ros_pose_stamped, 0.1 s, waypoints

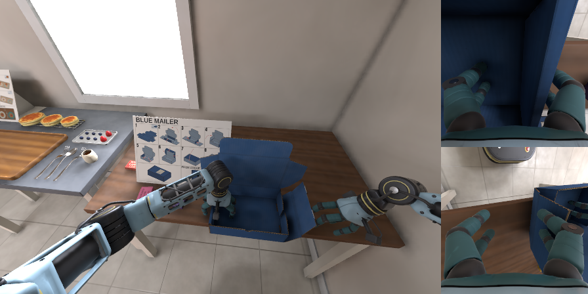R 389 -314 879, 2 43 -90, 4 90 43, 73, tips 19 -46 131, 19 43 131, -19 51 130, -19 -44 131. L 450 34 797, 0 1 -100, 5 100 1, 84, tips 19 50 131, 19 -51 131, -19 -51 131, -19 50 131. Base. Head 4 42. Camera 133 5 1419, 74 5 -67, 7 -100 0
right_pose: {position: {x: 0.3887, y: -0.3137, z: 0.8788}, orientation: {x: 0.024, y: 0.975, z: 0.220, w: 0.007}}
right_gripper: {position: 0.0732}
right_thumb: {thumb_x: 0.0187, thumb_y: -0.0460, thumb_z: 0.1310}
right_index: {index_x: 0.0186, index_y: 0.0434, index_z: 0.1313}
right_middle: {middle_x: -0.0186, middle_y: 0.0513, middle_z: 0.1301}
right_ring: {ring_x: -0.0186, ring_y: -0.0436, ring_z: 0.1313}
left_pose: {position: {x: 0.4499, y: 0.0344, z: 0.7968}, orientation: {x: 0.025, y: 1.000, z: 0.007, w: 0.001}}
left_gripper: {position: 0.0841}
left_thumb: {thumb_x: 0.0190, thumb_y: 0.0497, thumb_z: 0.1307}
left_index: {index_x: 0.0186, index_y: -0.0506, index_z: 0.1309}
left_middle: {middle_x: -0.0186, middle_y: -0.0507, middle_z: 0.1308}
left_ring: {ring_x: -0.0186, ring_y: 0.0496, ring_z: 0.1313}
base: {forward: 0.0000, left: 0.0000, turn_left: 0.000}
head: {pan: 0.070, tilt: 0.737}

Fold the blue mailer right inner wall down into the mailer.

right_pose: {position: {x: 0.4019, y: -0.2486, z: 0.9060}, orientation: {x: 0.030, y: 0.972, z: 0.235, w: 0.009}}
right_gripper: {position: 0.0795}
right_thumb: {thumb_x: 0.0186, thumb_y: -0.0478, thumb_z: 0.1307}
right_index: {index_x: 0.0186, index_y: 0.0480, index_z: 0.1307}
right_middle: {middle_x: -0.0186, middle_y: 0.0677, middle_z: 0.1252}
right_ring: {ring_x: -0.0186, ring_y: -0.0481, ring_z: 0.1308}
left_pose: {position: {x: 0.4495, y: 0.0343, z: 0.7878}, orientation: {x: 0.024, y: 0.999, z: 0.026, w: 0.003}}
left_gripper: {position: 0.0872}
left_thumb: {thumb_x: 0.0189, thumb_y: 0.0499, thumb_z: 0.1306}
left_index: {index_x: 0.0186, index_y: -0.0536, index_z: 0.1318}
left_middle: {middle_x: -0.0186, middle_y: -0.0502, middle_z: 0.1312}
left_ring: {ring_x: -0.0186, ring_y: 0.0495, ring_z: 0.1308}
head: {pan: 0.057, tilt: 0.741}
